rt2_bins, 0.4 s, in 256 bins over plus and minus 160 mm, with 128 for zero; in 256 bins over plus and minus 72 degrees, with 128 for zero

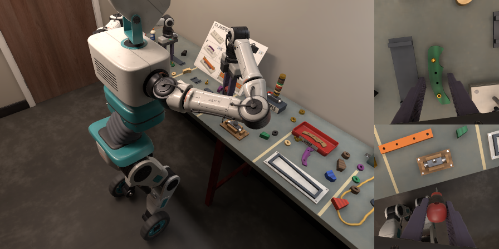R 314 -299 250, 0 0 -100, -42 -91 0, 33. L 541 396 18, 0 0 -100, -100 -1 0, 44. Base. Camera -391 -809 889, 49 52 -70, 75 -65 5

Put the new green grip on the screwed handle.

0 128 128 128 128 128 128 255 128 128 126 128 128 128 180 128 128 128
